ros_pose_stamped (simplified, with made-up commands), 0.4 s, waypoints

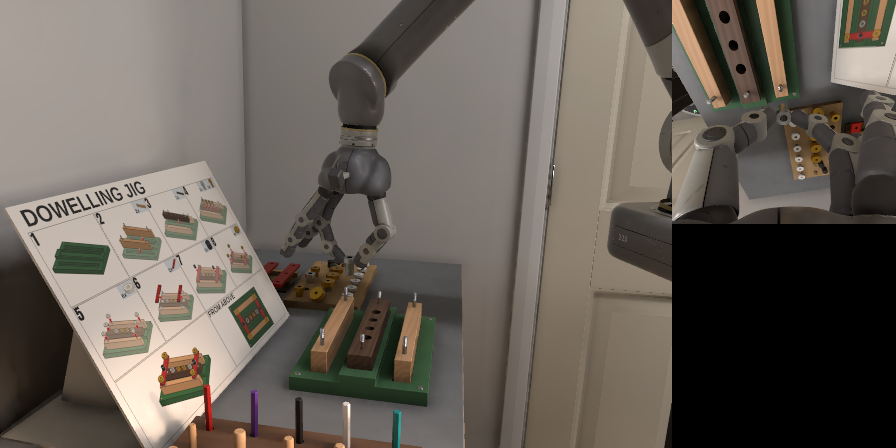R 538 -199 985, 5 -3 -100, 81 -58 6, 16, tips 0 -21 176, 30 99 175, 0 18 177, -30 103 174. Base. Camera 743 673 1243, -20 -95 -23, -98 20 2
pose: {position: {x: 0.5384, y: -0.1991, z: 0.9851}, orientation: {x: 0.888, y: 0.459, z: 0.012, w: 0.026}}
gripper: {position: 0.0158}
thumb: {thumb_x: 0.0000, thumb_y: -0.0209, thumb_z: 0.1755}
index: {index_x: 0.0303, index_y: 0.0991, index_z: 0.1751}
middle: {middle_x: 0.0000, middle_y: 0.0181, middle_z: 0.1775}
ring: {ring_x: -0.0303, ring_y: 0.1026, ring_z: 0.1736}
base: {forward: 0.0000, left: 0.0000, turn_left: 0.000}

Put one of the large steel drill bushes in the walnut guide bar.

pose: {position: {x: 0.5139, y: -0.1303, z: 0.9718}, orientation: {x: 0.839, y: 0.543, z: 0.014, w: 0.022}}
gripper: {position: 0.0010}
thumb: {thumb_x: 0.0000, thumb_y: -0.0122, thumb_z: 0.1727}
index: {index_x: 0.0303, index_y: 0.0989, index_z: 0.1752}
middle: {middle_x: 0.0000, middle_y: 0.0042, middle_z: 0.1725}
ring: {ring_x: -0.0303, ring_y: 0.1078, ring_z: 0.1700}
base: {forward: 0.0002, left: 0.0000, turn_left: -0.001}
